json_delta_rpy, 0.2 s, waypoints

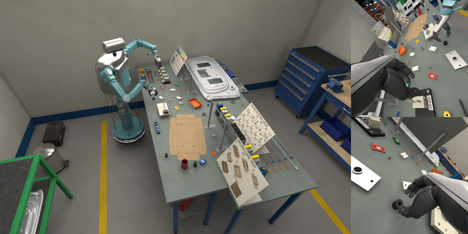R 433 -18 65, 0 -1 -100, 90 44 0, 35, tips 15 22 125, 24 72 125, 7 72 125. L 412 335 247, 0 0 -100, -78 62 0, 26, tips 15 -26 124, 24 -68 125, 6 -67 125. Base. Camera 1052 -1784 1466, -14 71 -69, 98 20 0

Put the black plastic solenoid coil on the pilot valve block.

{"right": {"position": {"x": 0.0, "y": -0.6, "z": -17.6}, "thumb": {"thumb_x": 0.2, "thumb_y": 0.0, "thumb_z": 0.1}, "index": {"index_x": 0.1, "index_y": 0.2, "index_z": 0.0}, "middle": {"middle_x": 0.0, "middle_y": 0.2, "middle_z": 0.1}}, "left": {"position": {"x": 0.0, "y": 0.0, "z": -0.1}, "thumb": {"thumb_x": 0.1, "thumb_y": 0.3, "thumb_z": 0.1}, "index": {"index_x": 0.1, "index_y": 0.5, "index_z": 0.1}, "middle": {"middle_x": 0.0, "middle_y": -0.2, "middle_z": 0.1}}, "base": {"forward": -0.1, "left": -0.1, "turn_left": 0.0}}
